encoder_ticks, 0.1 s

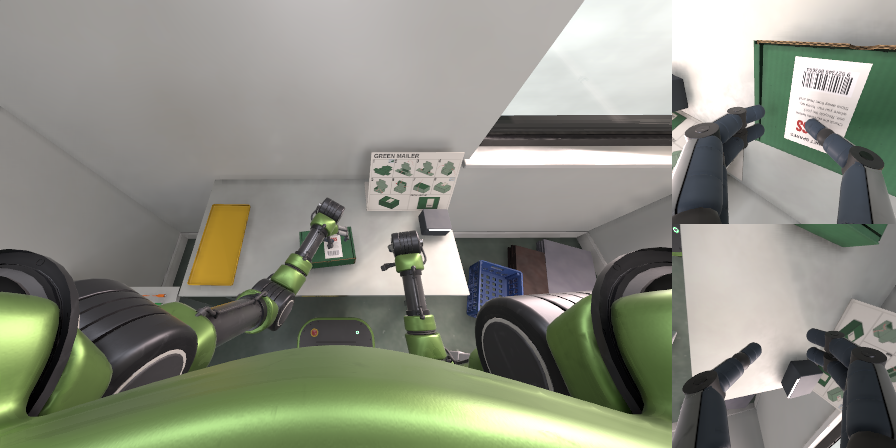R joints -4 -17 115 -16 -110 -18, 392 -241 172, 44 -4 -90, 84 39 39, 50, tips 0 -34 146, 12 33 147, -12 33 147. L joints -27 12 76 -13 -97 -57, 494 -12 123, 5 -40 -91, -11 91 -41, 44, tips 0 32 145, 12 -29 146, -12 -29 146. Torso joints 821. Base. Head 0 62. Camera 100 -2 1007, 47 0 -88, 0 -100 0
2007,1853,3355,1861,799,1840,50,0,-34,146,12,33,147,-12,33,147,1743,2186,2917,1895,943,1398,44,0,32,145,12,-29,146,-12,-29,146,821,0,0,2048,2046,2754

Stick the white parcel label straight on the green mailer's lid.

2007,1854,3353,1859,799,1841,50,0,-34,146,12,33,147,-12,33,147,1735,2175,2903,1898,965,1411,44,0,31,146,12,-30,147,-12,-30,147,821,0,0,2048,2046,2754
